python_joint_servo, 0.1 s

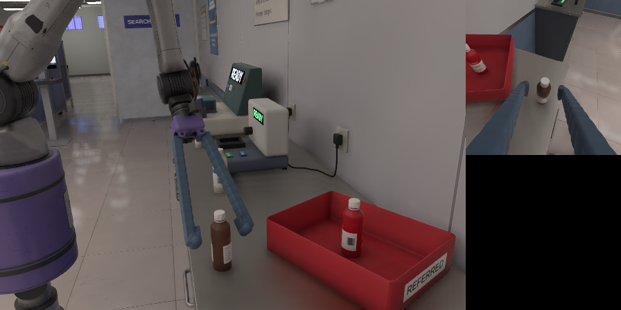R joints 26 37 137 -107 40 -9, 441 -478 970, -3 -66 -75, -100 4 0, 100. Torso joints 255. Camera 132 -1185 1399, 42 85 -30, 89 -45 -4
arm.servo_j([0.454, 0.645, 2.393, -1.872, 0.690, -0.154])
arm.gripper.move(0.100)
torso.move(0.255)

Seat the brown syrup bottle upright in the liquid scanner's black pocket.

arm.servo_j([0.455, 0.644, 2.395, -1.878, 0.690, -0.155])
arm.gripper.move(0.060)
